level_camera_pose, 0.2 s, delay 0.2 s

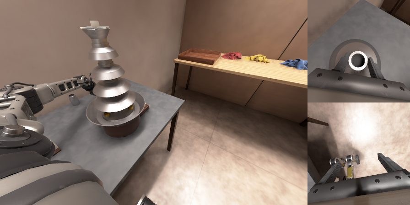R 445 212 49, 0 100 0, 85 0 -52, 110. L -369 415 649, 16 76 63, 97 1 -25, 55. Base. Head 31 38. Camera 466, 0 61 79, 100 0 0
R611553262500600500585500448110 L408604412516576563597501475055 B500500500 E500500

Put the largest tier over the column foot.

L408594413516576563597500475045
